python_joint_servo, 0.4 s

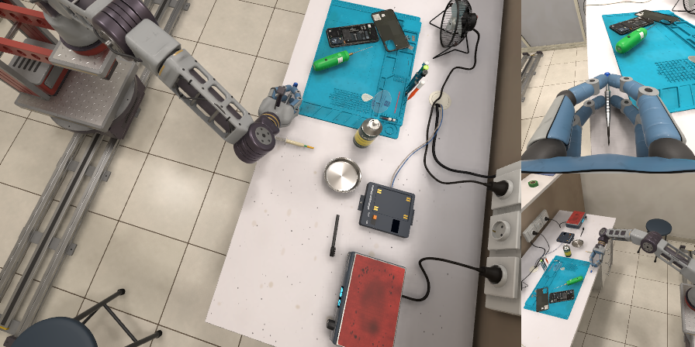R joints 23 69 45 59 91 -28, 1063 -80 30, 13 87 -47, 99 -15 0, 0, tips 18 -7 146, 18 6 146, -18 10 147, -18 -11 147. Torso joints 222. Base. Camera 1138 -539 773, -11 27 -96, 96 29 -3
arm.servo_j([0.399, 1.212, 0.779, 1.029, 1.581, -0.487])
arm.gripper.move(0.000)
arm.move_thumb(0.018, -0.007, 0.146)
arm.move_index(0.018, 0.006, 0.146)
arm.move_middle(-0.018, 0.010, 0.147)
arm.move_ring(-0.018, -0.011, 0.147)
torso.move(0.222)
base.move(0.000, 0.000, 0.000)

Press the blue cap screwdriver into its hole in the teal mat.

arm.servo_j([0.400, 1.217, 0.776, 1.029, 1.580, -0.490])
arm.move_thumb(0.018, -0.004, 0.145)
arm.move_index(0.018, 0.003, 0.145)
arm.move_middle(-0.018, 0.004, 0.145)
arm.move_ring(-0.018, -0.006, 0.145)
